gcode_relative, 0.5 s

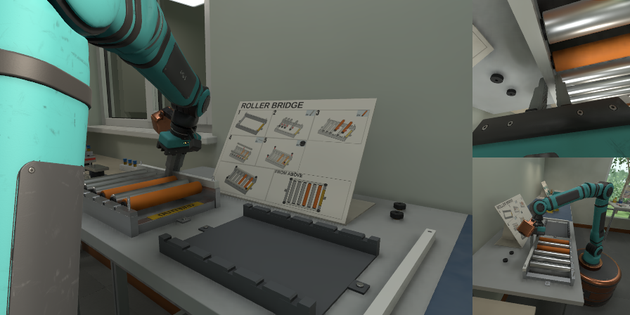R 732 299 66, 13 39 -91, -94 33 0, 15. Camera 14 -207 248, 91 39 -16, 39 -92 -1

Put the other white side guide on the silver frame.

G91 G1 X-0.9 Y-1.8 Z13.8 A0.0 B0.0 C0.0 S28.4
